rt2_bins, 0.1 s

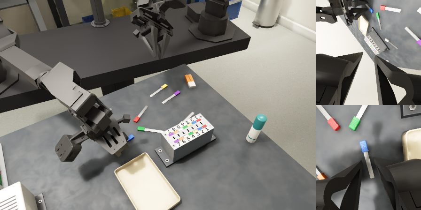R 520 -99 12, -9 26 -96, 96 28 -1, 23. L 385 70 168, 87 -17 -46, -19 74 -64, 24. Camera 878 -126 534, -63 25 -74, 37 93 -1

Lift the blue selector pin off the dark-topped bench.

0 128 128 128 128 128 128 255 128 128 128 128 128 128 162
